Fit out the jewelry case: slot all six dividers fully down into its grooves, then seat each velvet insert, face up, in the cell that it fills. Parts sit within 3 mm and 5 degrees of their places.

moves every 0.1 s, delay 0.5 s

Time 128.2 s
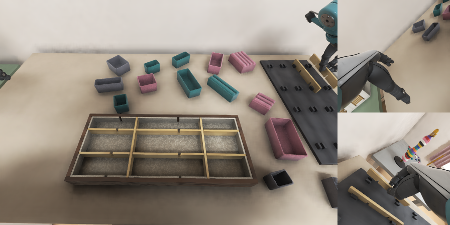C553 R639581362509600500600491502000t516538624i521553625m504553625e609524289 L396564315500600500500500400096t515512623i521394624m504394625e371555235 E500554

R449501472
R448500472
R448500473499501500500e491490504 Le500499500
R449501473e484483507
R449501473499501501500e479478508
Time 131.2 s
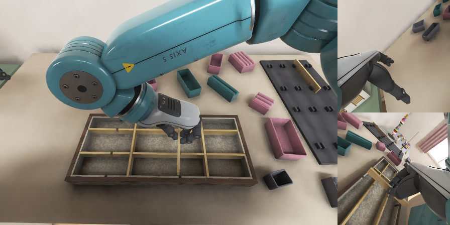C553 R509574292509600500600491499000t515538624i521553625m504552625e546511299 L396564315500600500500500400096t515512623i521394624m504394625e371555235 E500554

R501510500504497502500e503511504
R501509500e502512504
R500508500e500511503
R500505500500498500500e500507502
R500502500500496500500
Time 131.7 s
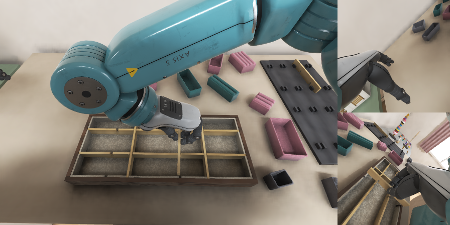C553 R509576292507600502600493500000t515538624i521553625m504552625e546511299 L396564315500600500500500400096t515512623i521394624m504394625e371555235 E500554

R500501500500495500500i500490496
R500500500499496500500
R500501499499500500500
R500502499498504500500
R500504500495503500500
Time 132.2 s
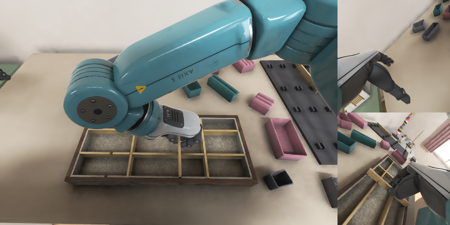C553 R510580292505600506600495504000t515538624i521553625m504552625e547516301 L396564315500600500500500400096t515512623i521394624m504394625e371555235 E500554

R500504501493501500500
R501503501495501500500
R501501501498502500500
R502500501500502500500
R502501501500502500500
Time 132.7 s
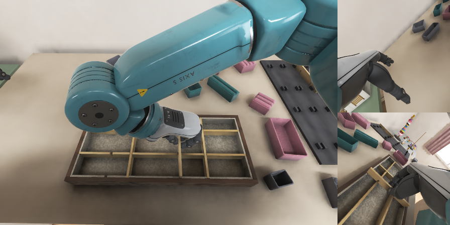C553 R510581292505600504600495506000t516538624i522553625m504552625e547516301 L396564315500600500500500400096t515512623i521394624m504394625e371555235 E500554

hold
R499501501500499500500
hold
hold
hold
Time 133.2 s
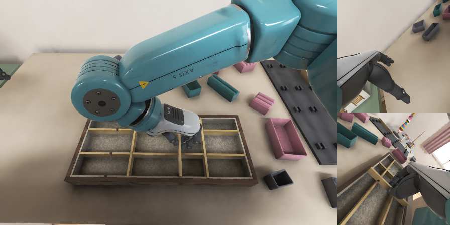C553 R510582292505600497600495504000t516538624i522553625m504553626e549518302 L396564315500600500500500400096t515512623i521394624m504394625e371555235 E500554

hold
R500505500499500499500
R500510499
R500512500
R500509500e500513502
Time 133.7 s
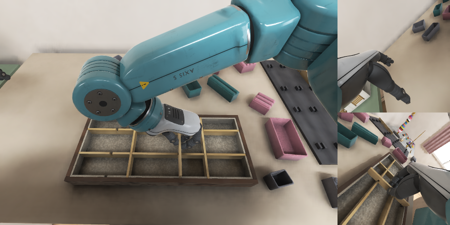C553 R510582292505600497600495504000t516538624i522553625m504552626e548519302 L396564315500600500500500400096t515512623i521394624m504394625e371555235 E500554

R500505500e499509501
Re499504500
hold
R500501500500500500500
Rt500513495i498493497m500494497
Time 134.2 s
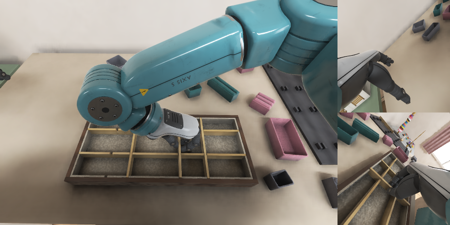C553 R510586292506600496600494504000t516538624i522553625m504552626e548521302 L396564315500600500500500400096t515512623i521394624m504394625e371555235 E500554

Rt500504499i499497499m500498499
R499502500t500499500i500501500m500501500
Rt500499500i501501500m500501500
R499500500t500498500i501502500m500502500
R499494500t500498500i501502500m500502500
R499487500t500495500i500506500m500507500
R501478501t500491500i499510500m500511500e501481497
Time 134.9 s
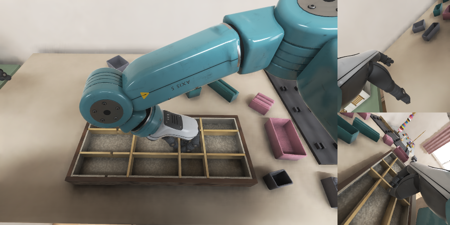C553 R510587292506600496600494504000t516538624i521553625m504553626e548524303 L396565315500600500500500400096t515512623i521394624m504394625e371556235 E500554

R505472503t500493500e507473496
R519472511e520470496
R534477520500500499500e532465494
R545487526m500501499e539462490
R548495528e539465487
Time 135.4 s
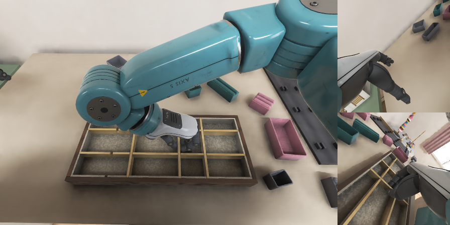C553 R509586292506600496600494504006t515535624i523556625m504556626e548522302 L396565315500600500500500400096t515512623i521394624m504394625e371555235 E500554

R549499528501500499500e534470485
R549500529e535480487
R549499529e534485487
R549499529501501500500e533492489
R549500529e534498490
